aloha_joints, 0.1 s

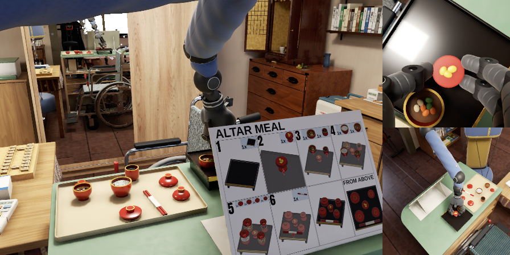R joints 103 28 -125 78 -54 -3 -117, 1019 -262 86, 36 -8 -93, -21 -98 0, 35, tips 0 -28 176, 15 29 178, -15 29 178. Torso joints 692. Base. Camera 117 -639 502, 83 46 -33, 48 -87 0
[1.796, 0.489, -2.173, 1.357, -0.949, -0.049, -2.034, 0.23, 0.000, -0.028, 0.176, 0.015, 0.029, 0.178, -0.015, 0.029, 0.178, 0.692, 0.000, 0.000, 0.000]

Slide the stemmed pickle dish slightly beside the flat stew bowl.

[1.797, 0.478, -2.169, 1.344, -0.954, -0.041, -2.035, 0.13, 0.000, -0.020, 0.174, 0.015, 0.024, 0.176, -0.015, 0.024, 0.177, 0.692, 0.000, 0.000, 0.000]
